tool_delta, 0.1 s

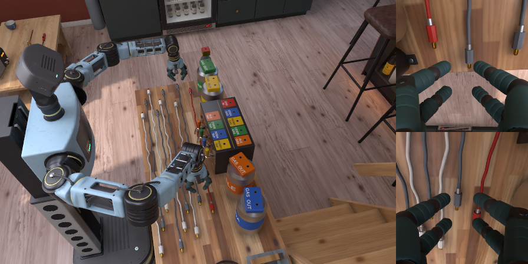R -31 1115 638, 7 100 -3, 96 -6 28, 27, tips 19 -21 131, 19 21 131, -19 21 131, -19 -21 131. L -141 1115 1318, 6 99 11, -99 7 -11, 26, tips 19 21 131, 19 -21 131, -19 -21 131, -19 21 131. Base. Camera 1206, -2 77 64, 100 3 0

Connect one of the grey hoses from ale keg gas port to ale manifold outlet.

R505498521507506511501t500500500i500500500m500500500r500500500 L523508519493512494501t500500500i500500500m500500500r500500500 B500500500
